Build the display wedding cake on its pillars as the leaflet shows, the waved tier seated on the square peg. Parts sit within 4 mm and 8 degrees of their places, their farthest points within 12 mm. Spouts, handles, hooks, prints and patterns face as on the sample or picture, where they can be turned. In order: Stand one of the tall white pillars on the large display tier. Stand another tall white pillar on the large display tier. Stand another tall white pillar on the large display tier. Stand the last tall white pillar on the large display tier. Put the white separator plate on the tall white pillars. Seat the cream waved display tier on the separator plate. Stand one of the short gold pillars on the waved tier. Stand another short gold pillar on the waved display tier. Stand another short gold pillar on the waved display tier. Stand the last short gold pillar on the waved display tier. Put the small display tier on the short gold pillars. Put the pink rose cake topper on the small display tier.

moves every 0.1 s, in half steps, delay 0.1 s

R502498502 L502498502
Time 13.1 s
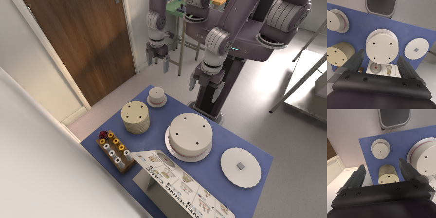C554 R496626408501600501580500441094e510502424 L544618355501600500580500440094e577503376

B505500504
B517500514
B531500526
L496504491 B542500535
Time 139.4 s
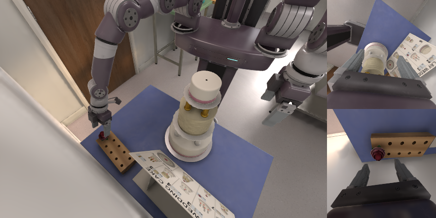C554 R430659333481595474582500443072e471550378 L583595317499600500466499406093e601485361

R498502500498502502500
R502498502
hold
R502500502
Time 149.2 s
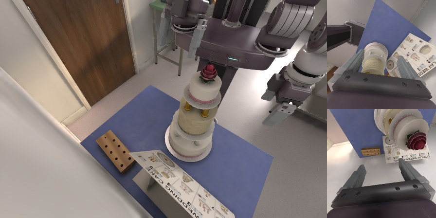C554 R512564349479594473579500439094e528479427 L583595317499600500466500406093e600485360

hold
hold
hold
hold
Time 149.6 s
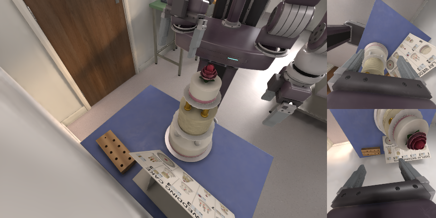C554 R512564349479594473579500439094e527479427 L583595317499600500466500406093e600485360

done
